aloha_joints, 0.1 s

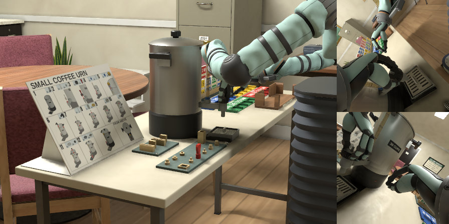R joints 23 45 -53 114 -4 -45 92, 451 -94 132, 39 38 -84, 86 18 48, 0, tips 12 41 103, 21 40 101, 2 40 102. L joints 45 36 -50 99 90 -73 -6, 429 42 144, 0 1 -100, -16 99 1, 27, tips 5 -20 103, 22 -58 105, 8 -61 106. Torso joints 311. Base. Camera -286 1744 548, 47 -85 -24, -88 -48 0
[0.786, 0.629, -0.871, 1.722, 1.578, -1.282, -0.098, 0.33, 0.005, -0.020, 0.103, 0.022, -0.058, 0.105, 0.008, -0.061, 0.106, 0.395, 0.783, -0.930, 1.996, -0.064, -0.779, 1.602, 0.00, 0.012, 0.041, 0.103, 0.021, 0.040, 0.101, 0.002, 0.040, 0.102, 0.311, 0.000, 0.000, 0.000]

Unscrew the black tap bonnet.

[0.739, 0.640, -0.871, 1.828, 1.311, -1.257, 0.299, 0.15, 0.019, -0.056, 0.087, 0.018, -0.038, 0.098, 0.005, -0.039, 0.096, 0.397, 0.781, -0.931, 1.993, -0.063, -0.780, 1.601, 0.00, 0.011, 0.036, 0.104, 0.021, 0.039, 0.101, 0.001, 0.042, 0.103, 0.310, 0.000, 0.000, 0.000]
